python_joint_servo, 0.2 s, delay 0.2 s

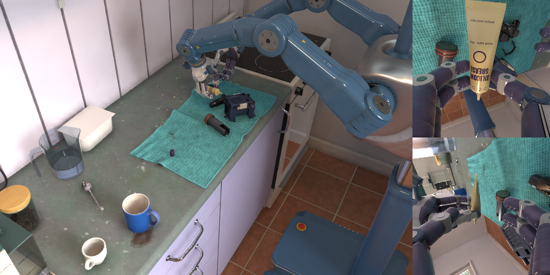R joints 119 -3 67 -108 70 -117, 671 6 1067, 5 88 -47, -13 -46 -88, 58, tips 0 -38 145, 12 37 146, -12 37 146. L joints 123 -4 57 25 -77 80, 637 105 1046, -19 -36 -91, -5 -92 38, 23, tips 0 19 146, 12 -22 147, -12 -21 147. Torso joints 765. Camera 36 1136 1835, 40 -65 -65, -85 -52 1
right.servo_j([2.083, -0.052, 1.164, -1.889, 1.215, -2.049])
right.gripper.move(0.058)
right.move_thumb(0.000, -0.038, 0.145)
right.move_index(0.012, 0.037, 0.146)
right.move_middle(-0.012, 0.037, 0.146)
left.servo_j([2.146, -0.067, 1.001, 0.431, -1.337, 1.390])
left.gripper.move(0.023)
left.move_thumb(0.000, 0.019, 0.146)
left.move_index(0.012, -0.022, 0.147)
left.move_middle(-0.012, -0.021, 0.147)
torso.move(0.765)

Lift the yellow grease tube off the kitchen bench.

right.servo_j([2.082, -0.052, 1.162, -1.889, 1.216, -2.048])
right.gripper.move(0.059)
left.servo_j([2.096, -0.103, 0.901, 0.533, -1.412, 1.394])
left.gripper.move(0.009)
left.move_thumb(0.000, 0.007, 0.142)
left.move_index(0.012, -0.011, 0.143)
left.move_middle(-0.012, -0.011, 0.144)
